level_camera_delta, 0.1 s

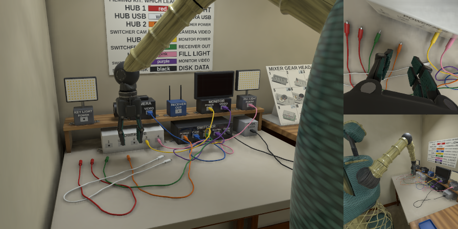R -151 339 934, 1 100 0, 95 -1 31, 50. Base. Camera 431, 0 26 97, 100 1 0

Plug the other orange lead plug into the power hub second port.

R489519505500500501500 B500500500
